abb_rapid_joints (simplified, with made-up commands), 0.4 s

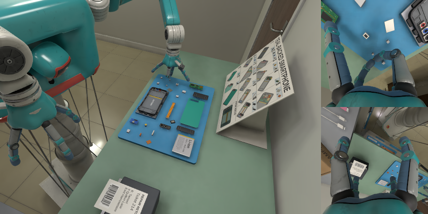R joints 88 54 -62 121 103 -97 -3, 355 -150 223, 0 0 -100, 0 100 0, 126, tips 0 -73 123, 72 0 123, 0 72 123, -72 0 123. L joints 58 101 -84 127 -96 59 -33, 305 449 41, 1 1 -100, 29 -96 -1, 2, tips 0 8 111, 90 0 113, 0 -8 111, -91 0 113. Torso joints 466. Camera 692 -221 592, -38 60 -70, 81 59 6
T_ROB_R: MoveAbsJ [87.5,53.6,-61.8,121.1,102.7,-96.6,-2.8], v10, fine, tool0;
T_ROB_R: g_MoveTo 126.1;
T_ROB_R: Set_thumb [0.0,-72.6,123.2];
T_ROB_R: Set_index [72.4,0.0,123.3];
T_ROB_R: Set_middle [0.0,72.4,123.3];
T_ROB_R: Set_ring [-72.4,0.0,123.3];
T_ROB_L: MoveAbsJ [58.5,101.4,-84.4,126.5,-96.1,59.0,-33.2], v10, fine, tool0;
T_ROB_L: g_MoveTo 2.3;
T_ROB_L: Set_thumb [0.0,7.7,110.7];
T_ROB_L: Set_index [90.5,0.0,113.4];
T_ROB_L: Set_middle [0.0,-8.1,111.1];
T_ROB_L: Set_ring [-90.7,0.0,113.0];
Set_torso [466.2];

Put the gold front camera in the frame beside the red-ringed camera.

T_ROB_L: MoveAbsJ [66.2,94.4,-84.2,130.6,-96.1,65.5,-21.5], v200, fine, tool0;
T_ROB_L: g_MoveTo 0.0;
T_ROB_L: Set_thumb [0.0,6.2,109.8];
T_ROB_L: Set_index [89.9,0.0,113.8];
T_ROB_L: Set_middle [0.0,-5.8,109.2];
T_ROB_L: Set_ring [-90.9,0.0,112.6];
